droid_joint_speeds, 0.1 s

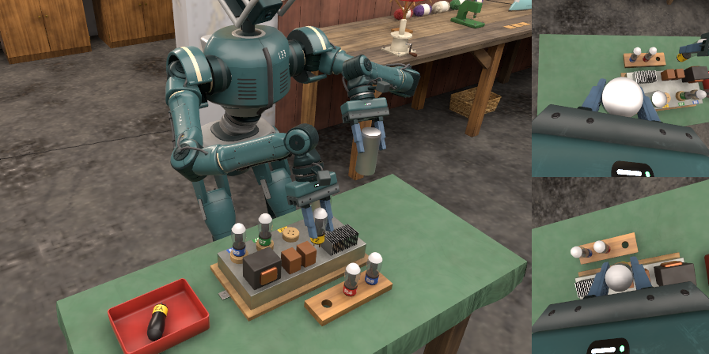R joints 69 22 -49 77 -135 95 36, 636 -163 199, 43 1 -90, 1 -100 -1, 35. L joints 80 34 -64 115 -123 91 56, 514 84 281, 61 -18 -77, -27 -96 0, 50. Torso joints 369. Base. Camera 1270 -708 879, -71 44 -55, 52 85 1

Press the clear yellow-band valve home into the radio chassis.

[-0.24, 0.36, -0.10, 1.15, 0.17, 0.35, 0.67, 0.78, -0.01, 0.00, -0.01, 0.01, -0.01, -0.01, 0.00, 0.64, 0.005, 0.000, 0.000, 0.00]
